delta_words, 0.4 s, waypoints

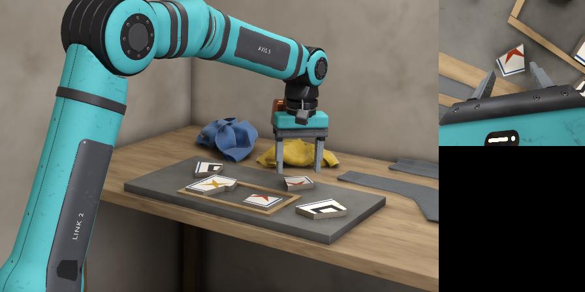R 182 470 1527, 0 100 0, -99 0 -14, 73. Camera 532, 1 27 96, 100 -2 0

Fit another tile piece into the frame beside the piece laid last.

R down 22 tipaway 0
